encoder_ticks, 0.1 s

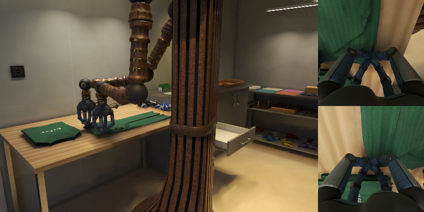R joints -20 22 -5 64 2 -86 -90, 651 8 842, 1 0 -100, -43 90 0, 6, tips 0 -13 174, 14 0 173, 0 12 173, -9 -3 171. L joints -67 -7 39 99 4 -93 54, 463 73 841, 0 0 -100, -90 -43 0, 6, tips 0 14 174, 13 1 173, -2 -12 172, -10 -1 171. Torso joints 615. Base. Camera -429 1182 1319, 40 -89 -22, -91 -41 0
1817,2303,1986,2776,2069,1071,1023,6,0,-13,174,14,0,173,0,12,173,-9,-3,171,1281,1968,2489,3169,2096,992,2668,6,0,14,174,13,1,173,-2,-12,172,-10,-1,171,615,0,0,2048

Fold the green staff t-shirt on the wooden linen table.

1819,2300,1985,2796,2069,1052,1022,0,0,7,159,-17,0,149,0,-18,149,18,0,149,1284,1969,2486,3185,2096,975,2669,0,0,-7,159,-18,0,149,0,18,149,17,0,150,615,0,0,2048
